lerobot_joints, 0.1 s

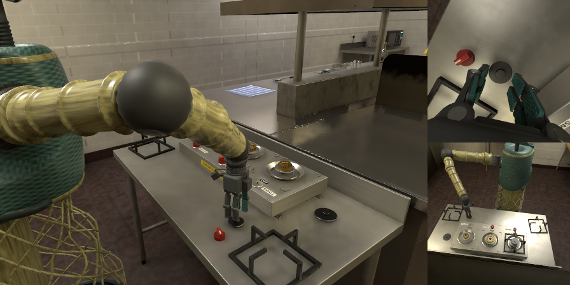R joints 114 53 42 113 -88 -58 -73, 659 -315 881, 1 -1 -100, 80 60 0, 49. Torso joints 707. Base. Camera 327 -1075 1475, 30 87 -38, 94 -33 -3
{"j1.pos": 113.8, "j2.pos": 52.7, "j3.pos": 41.7, "j4.pos": 113.3, "j5.pos": -88.1, "j6.pos": -58.3, "j7.pos": -72.8, "grip.pos": 44, "t1.pos": 707.2, "forward.pos": 0.0, "left.pos": 0.0, "turn_left.pos": 0.0}

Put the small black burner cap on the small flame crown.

{"j1.pos": 113.2, "j2.pos": 52.3, "j3.pos": 41.6, "j4.pos": 113.5, "j5.pos": -88.5, "j6.pos": -57.5, "j7.pos": -72.1, "grip.pos": 44, "t1.pos": 707.3, "forward.pos": -0.1, "left.pos": 0.0, "turn_left.pos": 0.0}
